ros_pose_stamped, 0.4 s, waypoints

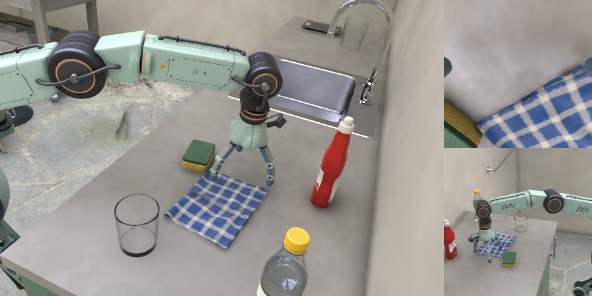R 578 329 945, -6 7 -100, 42 -90 -9, 137, tips 0 -76 146, 66 39 147, -67 39 147. Camera 759 -344 1469, -28 78 -56, 91 40 11
pose: {position: {x: 0.5775, y: 0.3288, z: 0.9452}, orientation: {x: -0.975, y: -0.218, z: 0.021, w: 0.041}}
gripper: {position: 0.1373}
thumb: {thumb_x: 0.0000, thumb_y: -0.0764, thumb_z: 0.1465}
index: {index_x: 0.0662, index_y: 0.0385, index_z: 0.1468}
middle: {middle_x: -0.0666, middle_y: 0.0385, middle_z: 0.1468}

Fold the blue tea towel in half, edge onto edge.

pose: {position: {x: 0.5735, y: 0.3287, z: 0.9532}, orientation: {x: -0.972, y: -0.231, z: 0.022, w: 0.041}}
gripper: {position: 0.1237}
thumb: {thumb_x: 0.0000, thumb_y: -0.0707, thumb_z: 0.1465}
index: {index_x: 0.0600, index_y: 0.0349, index_z: 0.1469}
middle: {middle_x: -0.0595, middle_y: 0.0349, middle_z: 0.1468}
